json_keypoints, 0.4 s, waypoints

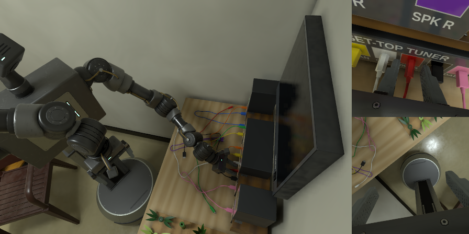R 455 40 468, 0 0 -100, 1 -100 0, 110. L 697 433 54, 69 32 -64, 42 -91 0, 34. Base. Camera 835 33 1084, -47 37 -80, 74 66 -13
{"right": {"points": [454.5, 40.2, 587.8, 454.2, 105.0, 467.7, 454.9, -25.0, 467.9]}, "left": {"points": [614.1, 394.3, 131.7, 708.8, 408.1, 54.4, 686.2, 457.1, 54.3]}, "base": [0.0, 0.0, 0.000]}

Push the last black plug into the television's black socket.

{"right": {"points": [454.6, 40.3, 587.7, 454.3, 105.1, 467.6, 455.0, -24.9, 467.8]}, "left": {"points": [552.7, 366.1, 194.2, 647.4, 379.9, 116.9, 624.8, 428.9, 116.8]}, "base": [0.1, 0.0, 0.000]}
